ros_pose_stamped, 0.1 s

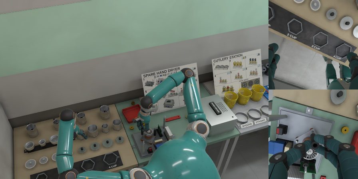R 366 -77 994, 7 5 -100, 99 -11 7, 4, tips 0 -11 145, 12 10 147, -12 11 146. L 484 328 1085, 0 0 -100, 0 -100 0, 126, tips 0 75 145, 12 -74 147, -12 -74 147. Base. Camera -430 704 2346, 55 -49 -68, -67 -74 -1
right_pose: {position: {x: 0.3664, y: -0.0769, z: 0.9943}, orientation: {x: 0.745, y: 0.666, z: 0.044, w: 0.006}}
right_gripper: {position: 0.0038}
right_thumb: {thumb_x: 0.0000, thumb_y: -0.0108, thumb_z: 0.1451}
right_index: {index_x: 0.0115, index_y: 0.0097, index_z: 0.1467}
right_middle: {middle_x: -0.0115, middle_y: 0.0106, middle_z: 0.1464}
left_pose: {position: {x: 0.4845, y: 0.3278, z: 1.0851}, orientation: {x: 1.000, y: 0.000, z: 0.000, w: 0.000}}
left_gripper: {position: 0.1261}
left_thumb: {thumb_x: 0.0000, thumb_y: 0.0751, thumb_z: 0.1454}
left_index: {index_x: 0.0115, index_y: -0.0740, index_z: 0.1466}
left_middle: {middle_x: -0.0115, middle_y: -0.0740, middle_z: 0.1466}
base: {forward: 0.0000, left: 0.0000, turn_left: 0.000}

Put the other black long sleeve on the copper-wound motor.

right_pose: {position: {x: 0.3666, y: -0.0768, z: 0.9677}, orientation: {x: 0.745, y: 0.666, z: 0.045, w: 0.006}}
right_gripper: {position: 0.0000}
right_thumb: {thumb_x: 0.0000, thumb_y: -0.0026, thumb_z: 0.1413}
right_index: {index_x: 0.0115, index_y: 0.0044, index_z: 0.1444}
right_middle: {middle_x: -0.0115, middle_y: 0.0026, middle_z: 0.1434}
left_pose: {position: {x: 0.4844, y: 0.3278, z: 1.0852}, orientation: {x: 1.000, y: 0.000, z: 0.000, w: 0.000}}
base: {forward: -0.0002, left: -0.0001, turn_left: 0.000}
